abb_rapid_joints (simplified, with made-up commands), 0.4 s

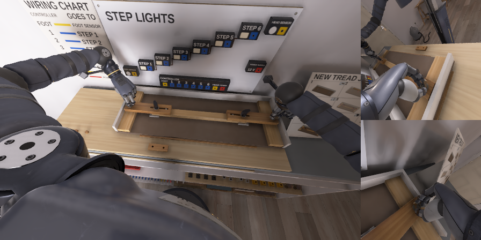R joints 68 31 -76 85 35 -94 95, 635 -206 966, 0 1 -100, 71 -70 0, 7, tips 13 33 124, 25 56 126, 6 54 125, -10 43 56, -22 42 51. L joints 68 80 -82 82 124 -87 -110, 398 457 967, -1 0 -100, 29 96 0, 8, tips 15 -34 124, 24 -58 125, 6 -57 125, -10 -43 56, -22 -42 51. Torso joints 770. Base. Head 26 56. Camera 114 32 1469, 50 25 -83, 44 -90 0
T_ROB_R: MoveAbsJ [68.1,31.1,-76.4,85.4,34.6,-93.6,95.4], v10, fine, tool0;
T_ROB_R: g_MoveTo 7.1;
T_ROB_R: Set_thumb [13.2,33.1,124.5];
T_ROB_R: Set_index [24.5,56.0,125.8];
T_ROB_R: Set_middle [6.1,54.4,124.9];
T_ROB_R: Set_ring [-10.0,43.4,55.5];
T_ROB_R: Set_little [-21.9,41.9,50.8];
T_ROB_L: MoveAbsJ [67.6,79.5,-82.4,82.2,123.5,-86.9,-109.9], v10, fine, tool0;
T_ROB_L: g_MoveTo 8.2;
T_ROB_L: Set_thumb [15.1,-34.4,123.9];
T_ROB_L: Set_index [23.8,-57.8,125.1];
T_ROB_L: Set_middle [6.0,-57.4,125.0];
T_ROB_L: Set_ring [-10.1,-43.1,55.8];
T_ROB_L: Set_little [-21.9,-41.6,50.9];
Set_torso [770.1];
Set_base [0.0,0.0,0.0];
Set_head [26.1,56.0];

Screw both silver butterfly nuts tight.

T_ROB_R: MoveAbsJ [69.0,15.8,-70.8,61.3,36.0,-113.8,123.6], v300, fine, tool0;
T_ROB_R: g_MoveTo 0.0;
T_ROB_R: Set_thumb [16.6,40.9,122.5];
T_ROB_R: Set_index [23.4,51.6,124.7];
T_ROB_R: Set_middle [6.1,52.4,123.9];
T_ROB_R: Set_ring [-10.1,43.7,55.3];
T_ROB_R: Set_little [-21.5,41.9,50.9];
T_ROB_L: MoveAbsJ [65.4,84.7,-82.0,86.9,126.7,-75.7,-98.7], v60, fine, tool0;
T_ROB_L: g_MoveTo 16.3;
T_ROB_L: Set_thumb [15.1,-30.9,123.8];
T_ROB_L: Set_index [24.1,-62.8,125.6];
T_ROB_L: Set_middle [6.0,-62.3,125.5];
T_ROB_L: Set_ring [-10.2,-43.4,55.6];
T_ROB_L: Set_little [-21.3,-40.9,51.5];
Set_head [25.9,56.0];
